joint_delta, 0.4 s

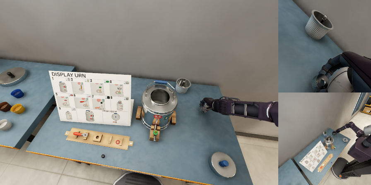R joints 84 45 -138 73 28 -13 92, 562 -310 43, 0 0 -100, 100 4 0, 26, tips 13 18 104, 20 56 105, 5 56 105, -8 34 50, -18 33 45. Torso joints 757. Base. Camera 127 9 672, 62 10 -78, 15 -99 0

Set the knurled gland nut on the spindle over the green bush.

R502631622757498353341485t501515496i499493498m500492497r499500498l500500498 B500500500
